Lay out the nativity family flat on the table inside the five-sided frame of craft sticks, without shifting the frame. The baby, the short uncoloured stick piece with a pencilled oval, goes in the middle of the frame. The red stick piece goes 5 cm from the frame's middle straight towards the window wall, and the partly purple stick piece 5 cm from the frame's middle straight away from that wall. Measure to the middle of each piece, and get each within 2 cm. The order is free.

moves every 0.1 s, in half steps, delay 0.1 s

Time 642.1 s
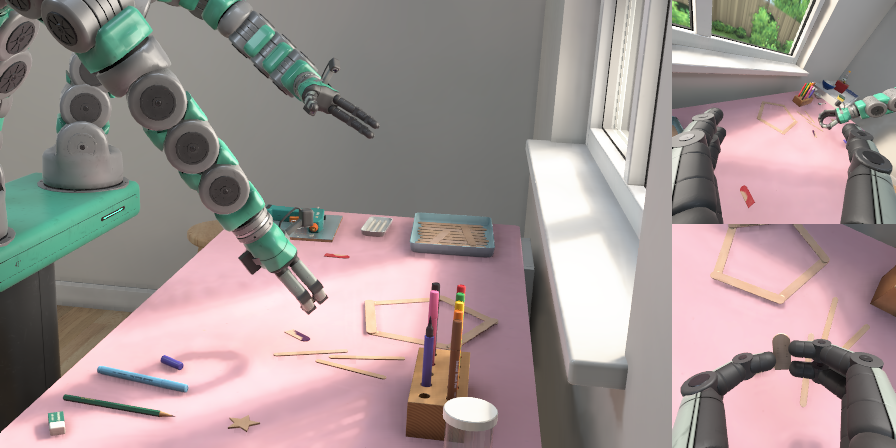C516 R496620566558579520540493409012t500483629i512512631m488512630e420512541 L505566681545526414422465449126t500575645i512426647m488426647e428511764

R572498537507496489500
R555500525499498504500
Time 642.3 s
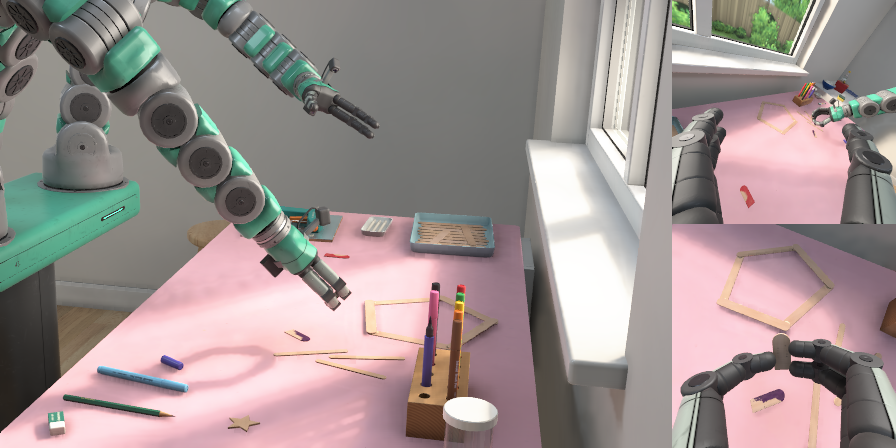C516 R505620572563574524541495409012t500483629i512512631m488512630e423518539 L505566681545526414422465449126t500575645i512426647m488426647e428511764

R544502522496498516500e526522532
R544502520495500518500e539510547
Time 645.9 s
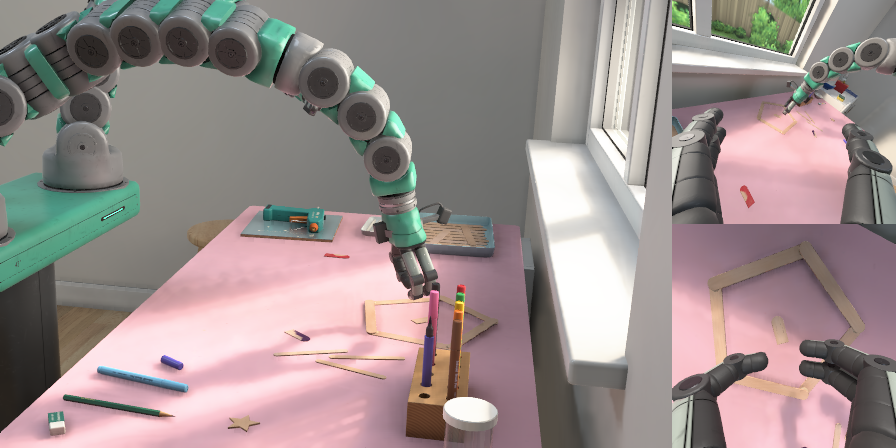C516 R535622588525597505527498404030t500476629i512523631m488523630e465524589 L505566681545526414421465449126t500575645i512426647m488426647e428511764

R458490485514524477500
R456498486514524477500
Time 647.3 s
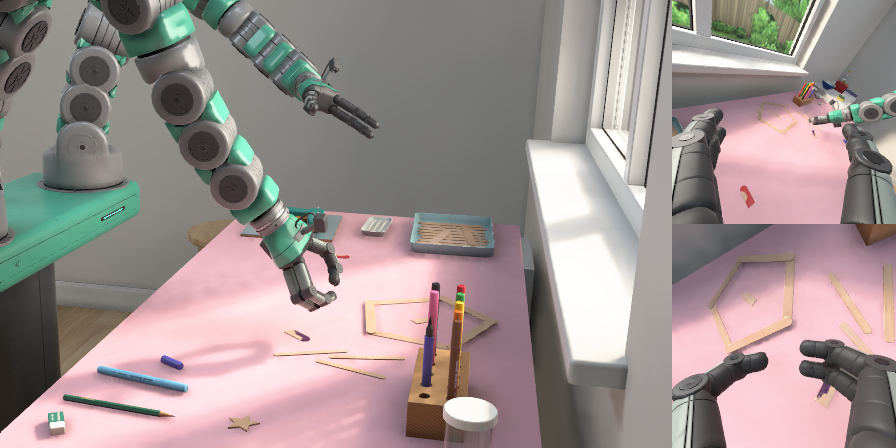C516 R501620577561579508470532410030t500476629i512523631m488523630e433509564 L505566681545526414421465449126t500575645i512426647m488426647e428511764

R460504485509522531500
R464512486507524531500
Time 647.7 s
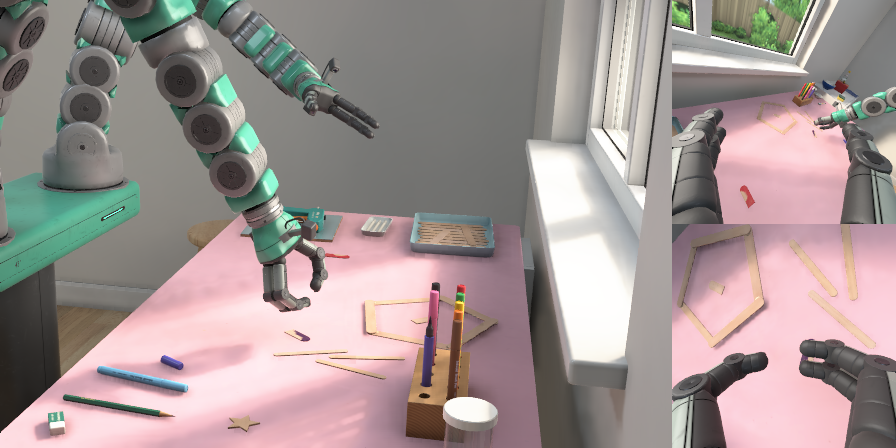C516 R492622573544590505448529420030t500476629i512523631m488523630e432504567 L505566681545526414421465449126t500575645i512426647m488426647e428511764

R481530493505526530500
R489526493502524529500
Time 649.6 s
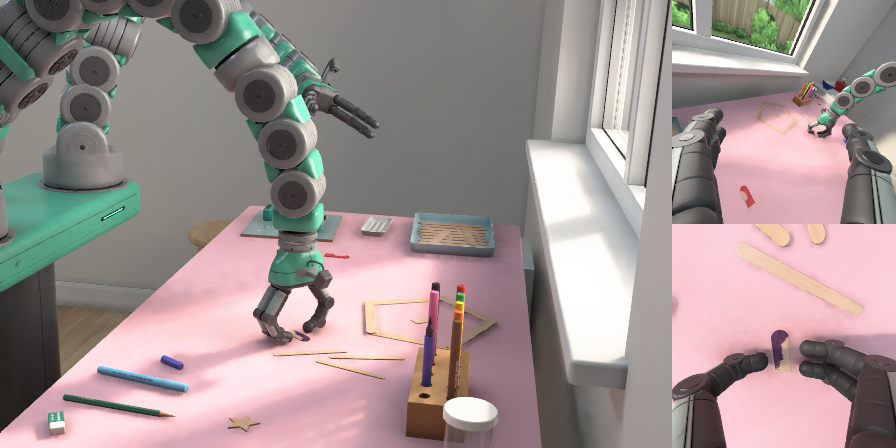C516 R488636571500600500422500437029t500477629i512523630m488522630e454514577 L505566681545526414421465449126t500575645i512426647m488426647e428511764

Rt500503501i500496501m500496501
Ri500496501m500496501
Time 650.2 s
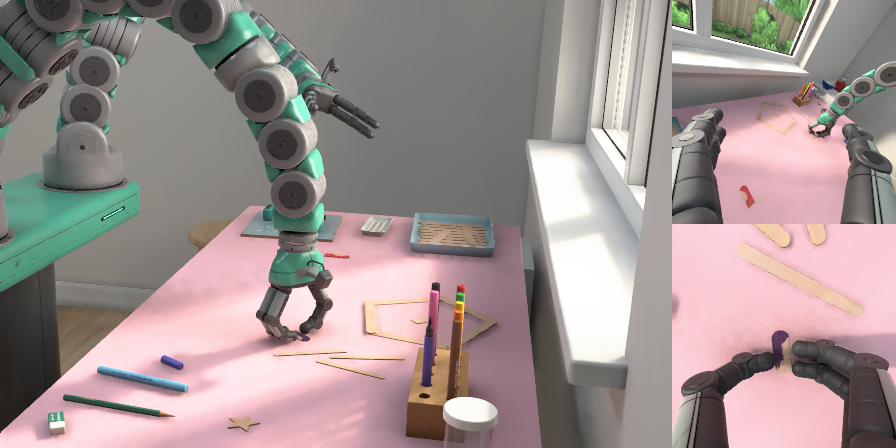C516 R488636571500600500422500437014t500483629i512515630m488514630e454514577 L505566681545526414421465449126t500575645i512426647m488426647e428511764

Rt500498500i500498500m500500501
Rt500501499i500499499m500499499
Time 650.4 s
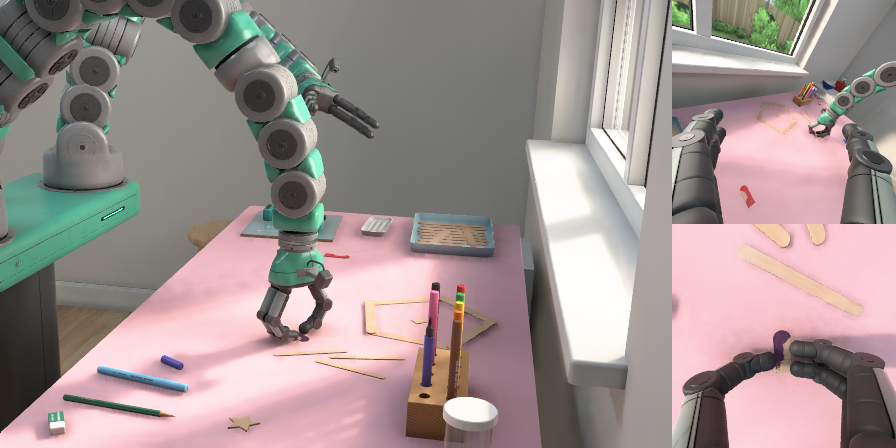C516 R488636571500600500422500437012t500484630i512513631m488513631e453514577 L505566681545526414421465449126t500575645i512426647m488426647e428511764

Rt500503497i500498498m500498498
Rt500505497i500497498m500497498
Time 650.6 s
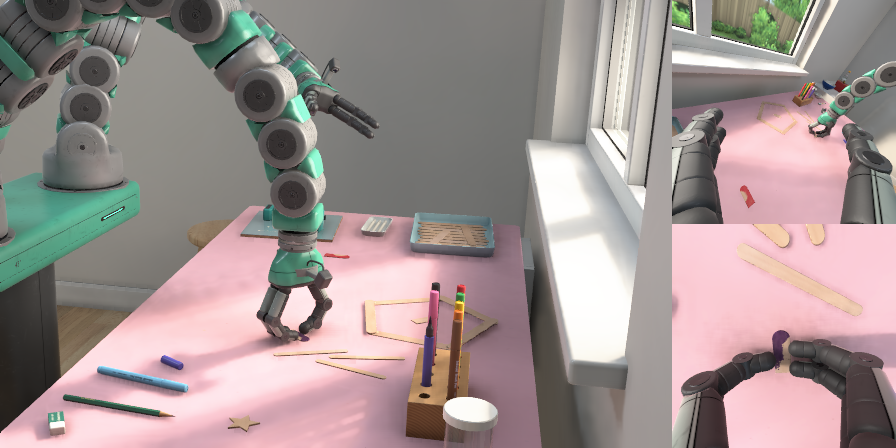C516 R488636571500600500422500437012t500483629i512512630m488512630e453514576 L505566681545526414421465449126t500575645i512426647m488426647e428511764

hold
R498498501t500505498i500496499m500496499
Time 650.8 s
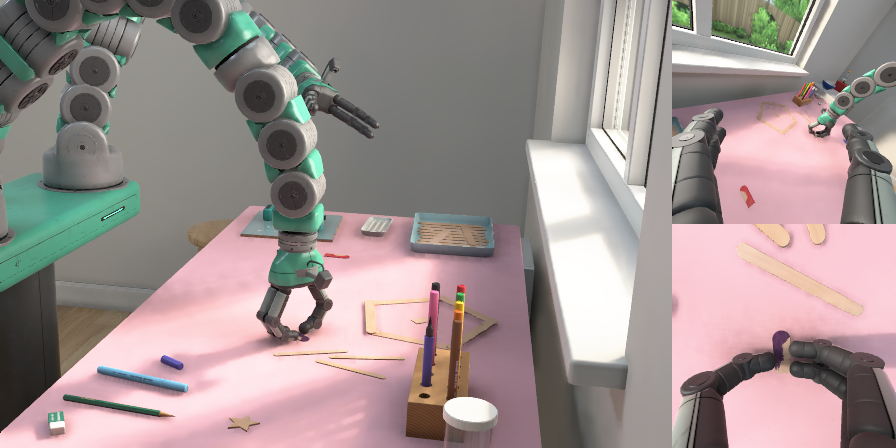C516 R488636571500600500422500437012t500484629i512513630m488513630e454514577 L505566681545526414421465449126t500575645i512426647m488426647e428511764

R498488501
R500476500
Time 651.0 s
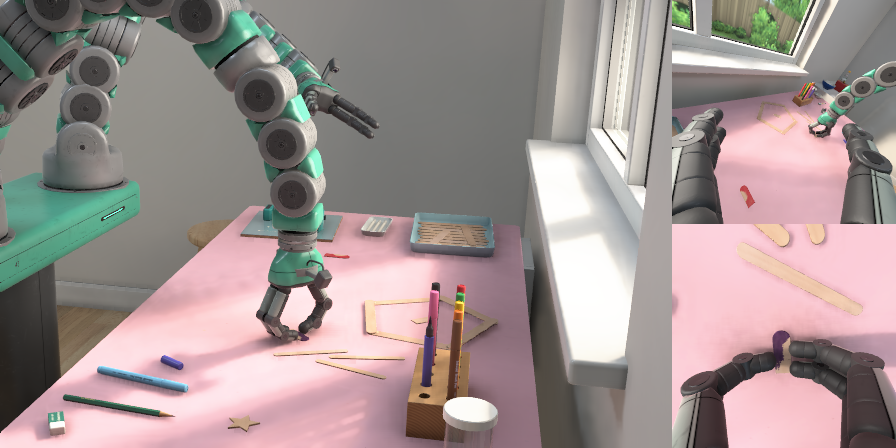C516 R488636571500600500422500437012t500484629i512513630m488513630e453514577 L505566681545526414421465449126t500575645i512426647m488426647e428511764

R500466500
R500470500t500506498i500495498m500495498
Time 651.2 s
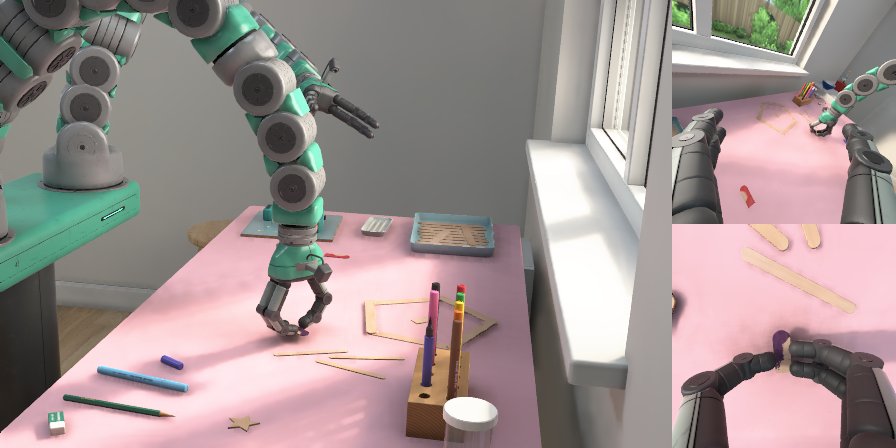C516 R488633571500600500422500437012t500484629i512513631m488513631e452512577 L505566681545526414421465449126t500575645i512426647m488426647e428511764

R500482500
hold
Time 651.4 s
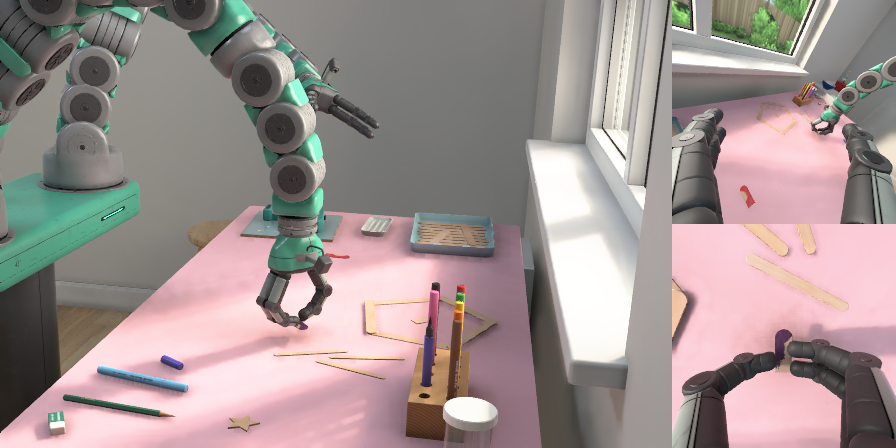C516 R488630571500600500422500437010t500485629i512510629m488513631e451509577 L505566681545526414421465449126t500575645i512426647m488426647e428511764

Ri500498499m500492496
hold
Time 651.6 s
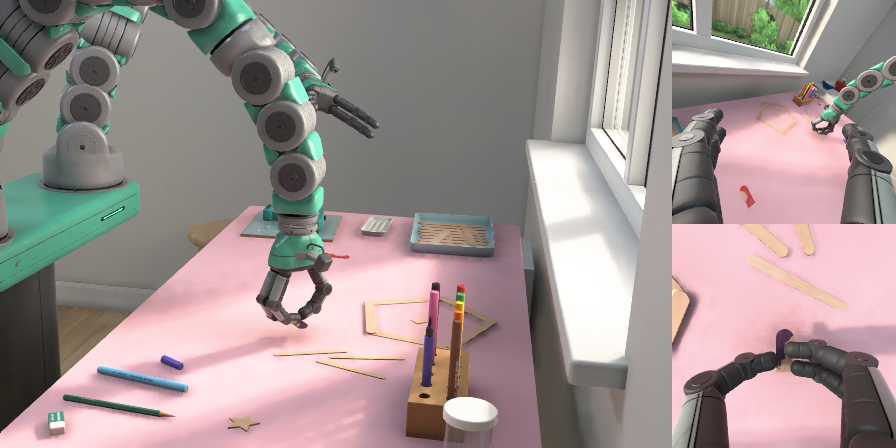C516 R488630571500600500422500437008t500485629i512508629m488514632e451509577 L505566681545526414421465449126t500575645i512426647m488426647e428511764

R501494502499498496500
R503482503498494486500
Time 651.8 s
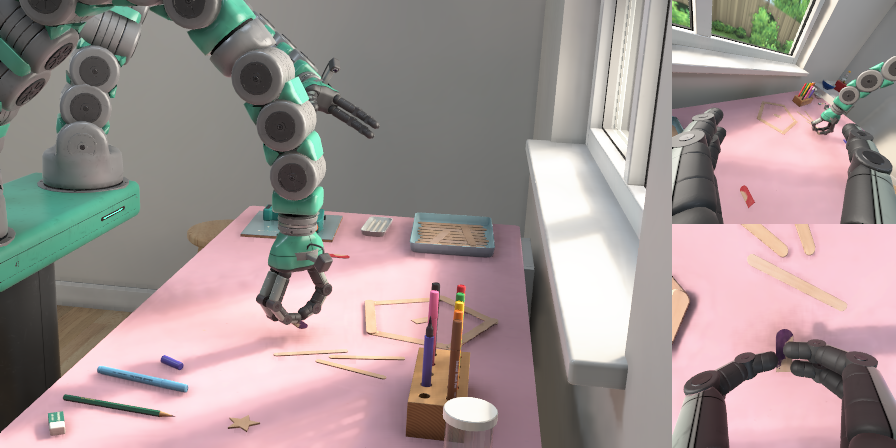C516 R488630571500600500422500437008t500485630i512508628m488514632e451509577 L505566681545526414421465449126t500575645i512426647m488426647e428511764

R508470506496488478500
R515464510493484471500
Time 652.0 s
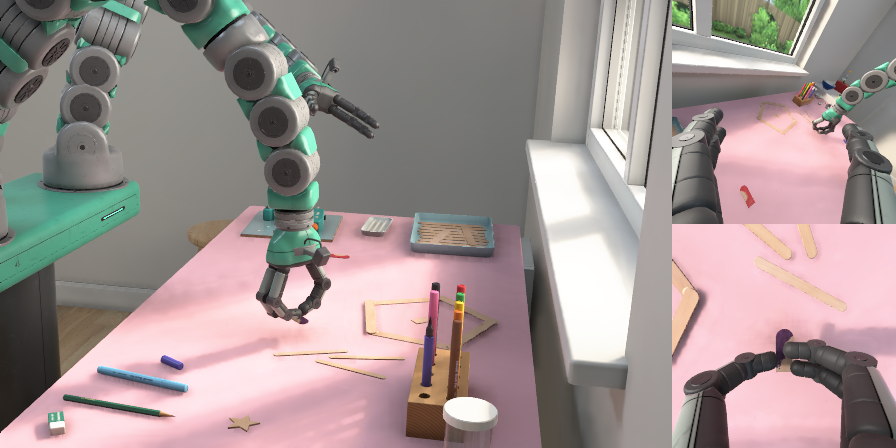C516 R488627572507600499424504435008t500485630i512507628m488514632e449507578 L505566681545526414421465449126t500575645i512426647m488426647e428511764

R520466513493482469500
R525470515490480467500
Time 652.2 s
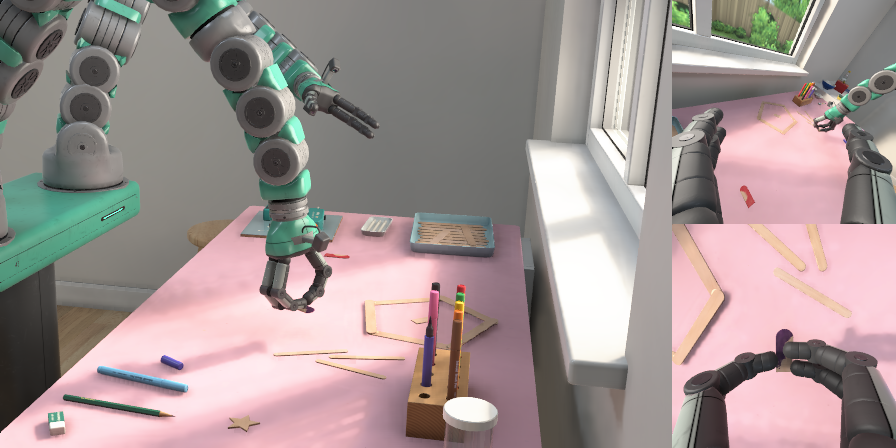C516 R490624573517598497429510430008t500485630i512507628m488514632e444503579 L505566681545526414421465449126t500575645i512426647m488426647e428511764

R530482518490480467500
R532494522490480467500
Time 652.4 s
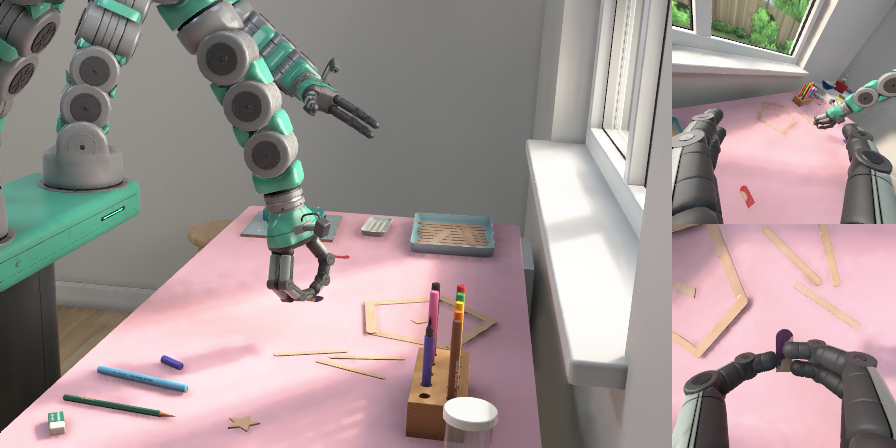C516 R494621574529596495436516425008t500485630i512507628m488514632e440501581 L505566681545526414421465449126t500575645i512426647m488426647e428511764

R536498523490482465500
R534500523490482467500
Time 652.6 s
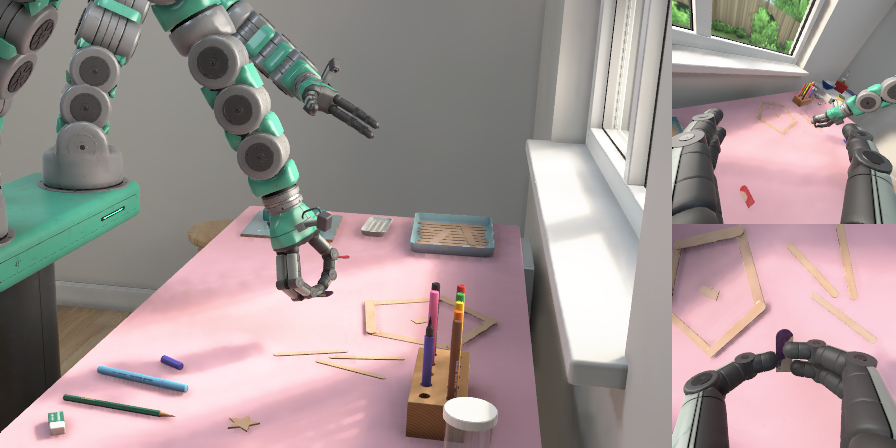C516 R498620577541591494444520420008t500485630i512507628m488514632e439501584 L505566681545526414421465449126t500575645i512426647m488426647e428511764

R535502521488482468500
R538502522488482466500
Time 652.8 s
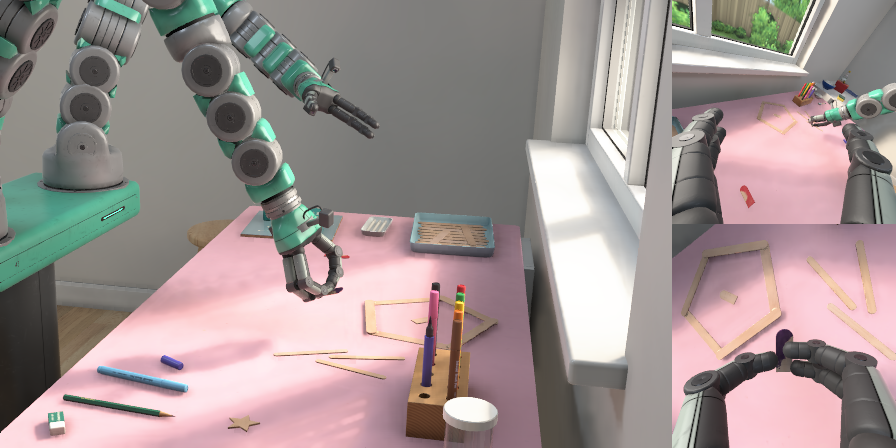C516 R502620579551586494452523415008t500485630i512507628m488514632e438503586 L505566681545526414421465449126t500575645i512426647m488426647e428511764

R536502523488482474500
R540500522491482492500
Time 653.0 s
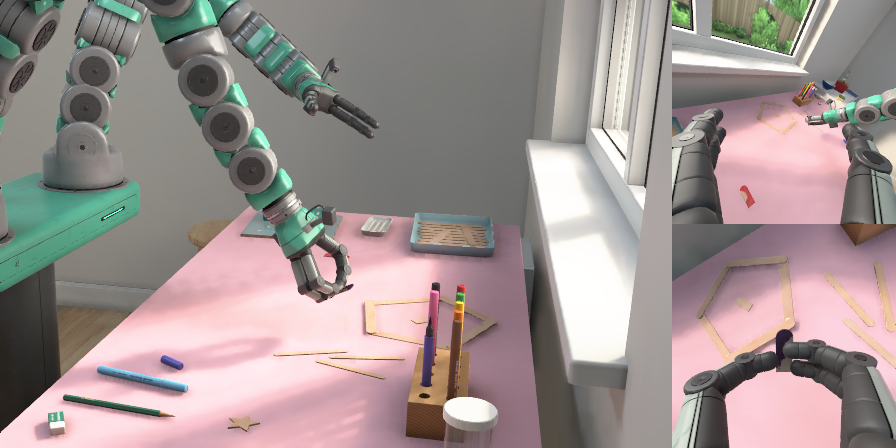C516 R506620582561579494460524411008t500485630i512507628m488514632e439506590 L505566681545526414421465449126t500575645i512426647m488426647e428511764

R542500523493482511500
R542500523492482523500i500499500m500491495
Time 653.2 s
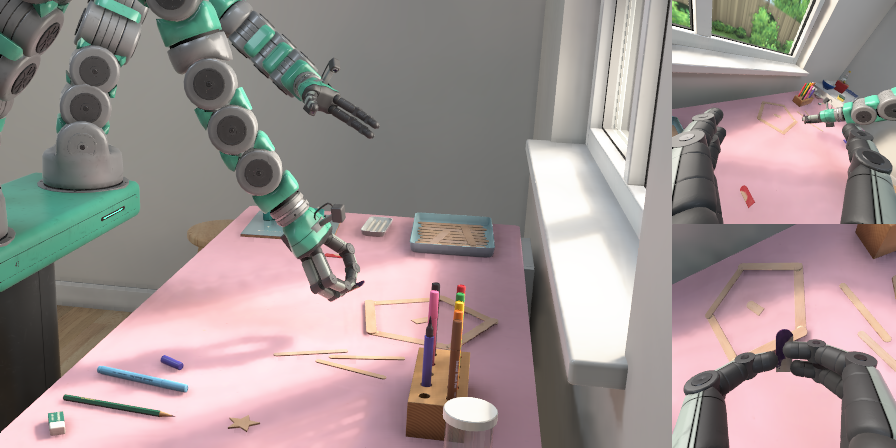C516 R511620584562579496466521408008t500485630i512507628m488514632e440508591 L505566681545526414422465449126t500575645i512426647m488426647e428511764

R542500523493482531500
R542500523494482535500
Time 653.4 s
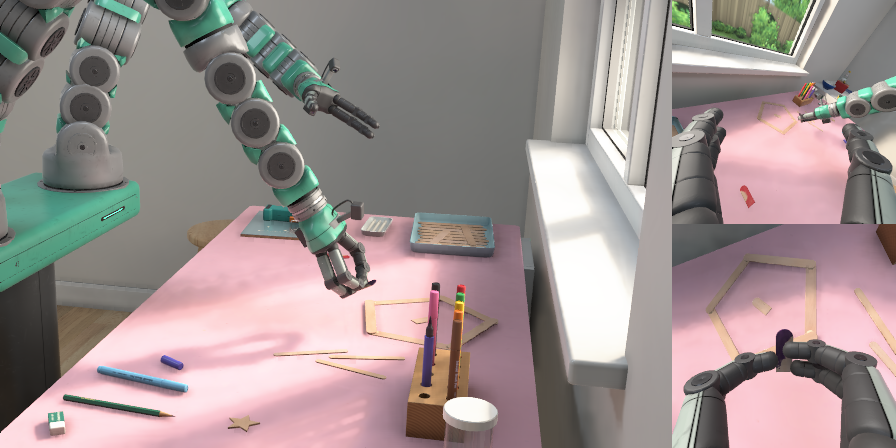C516 R515620586554584497471516406008t500485630i512507628m488514632e444507591 L505566681545526414422465449126t500575645i512426647m488426647e428511764

R543500519493482533500
R541510517495482533500
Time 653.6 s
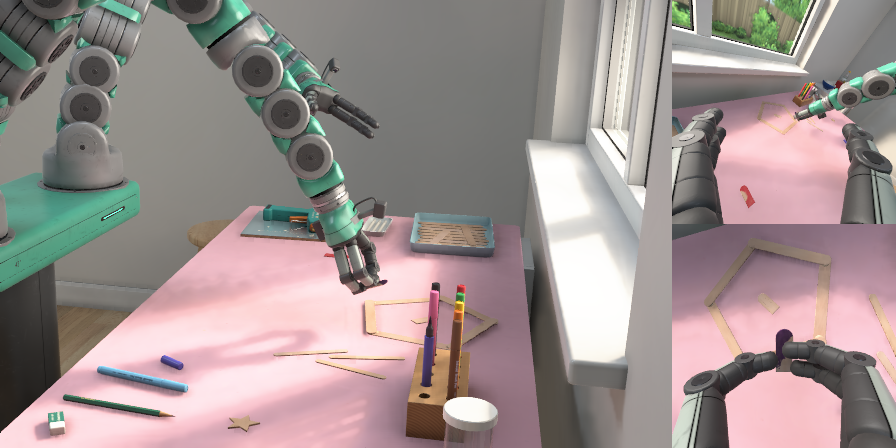C516 R519620589543590498476510404007t500485630i512507628m488513632e449507589 L505566681545526414422465449126t500575645i512426647m488426647e428511764

R536522516495482533500
R529534514496482535500
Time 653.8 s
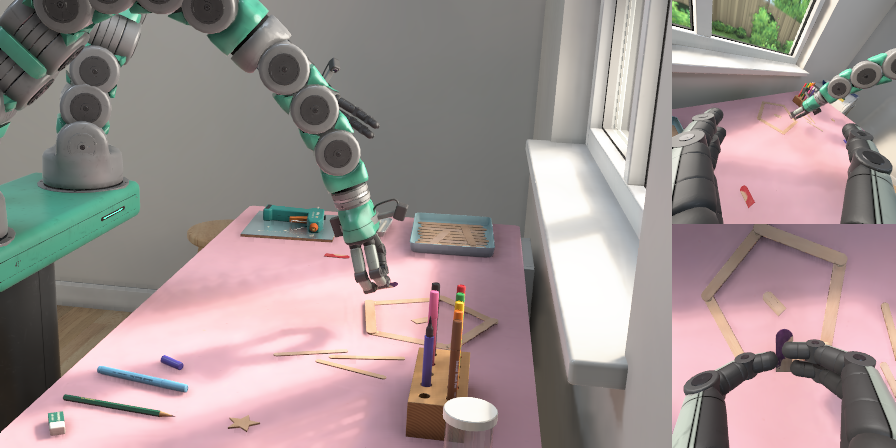C516 R523622591532595500481506402007t500485630i512506628m488513632e455510589 L505566681545526414422465449126t500575645i512426647m488426647e428511764

R524544512495482533500
R517548509497480532500
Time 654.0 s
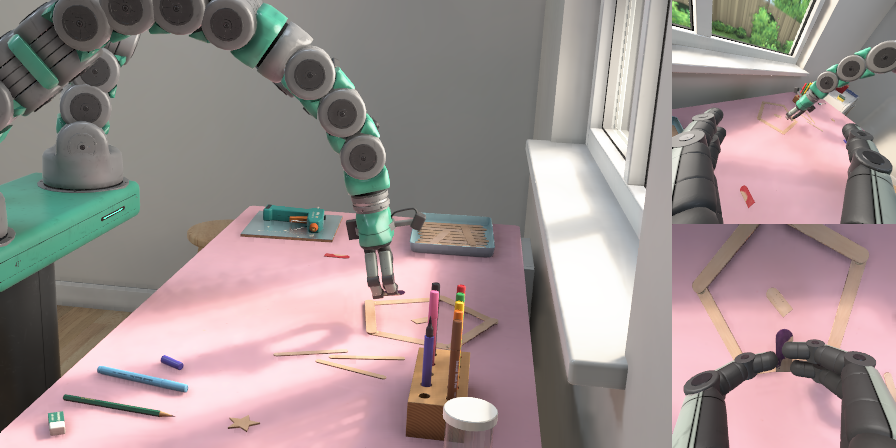C516 R526626592519598500487502401007t500485630i512506628m488513632e461515590 L505566681545526414422465449126t500575645i512426647m488426647e428511764

R510544505498484528500
R505540503500488521500
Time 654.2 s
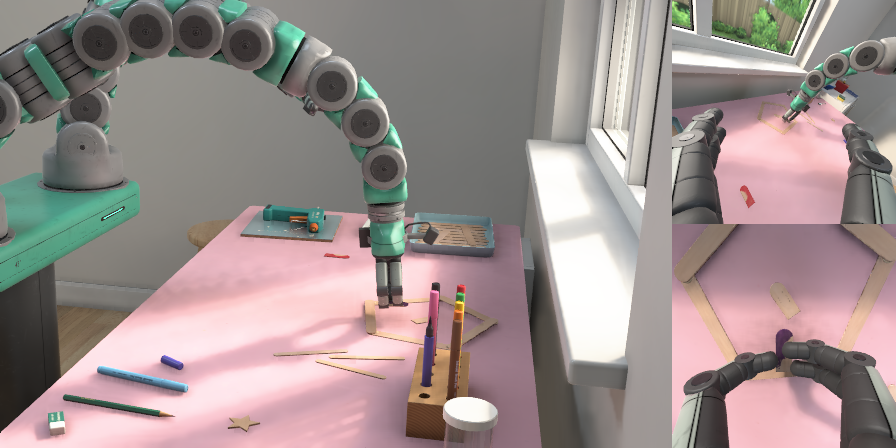C516 R527631593507600500495500400007t500485630i512506628m488513632e468523593 L505566681545526414422465449126t500575645i512426647m488426647e428511764

R503530503500494513500
R502516501
